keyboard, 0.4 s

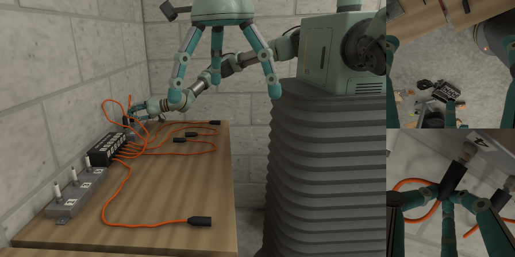R -296 322 1131, -97 19 11, -11 1 -99, 7, tips 0 -26 145, 4 2 147, -4 -2 146. L 41 79 404, 0 100 0, -2 0 100, 142, tips 0 82 147, 71 -41 147, -71 -41 147. Base. Camera 425, -1 34 94, 100 4 0

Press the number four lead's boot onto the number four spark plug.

R> z12 thumb 0 -53 18 index 43 24 47 middle -43 25 47
